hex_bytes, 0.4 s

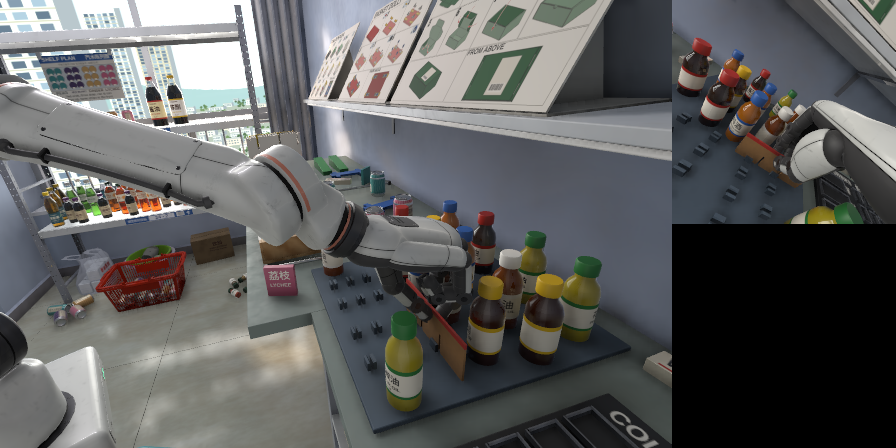R 115 308 393, 27 96 7, 93 -27 26, 0, tips 21 56 176, 33 75 178, 9 75 177, -14 57 90, -30 56 81. Base. Camera 1219, -3 39 92, 100 8 0

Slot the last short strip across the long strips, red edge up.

800834753800800800FFF8008008007FE7E77F87FD7F17F780280B7B97FD81A7BE800800800
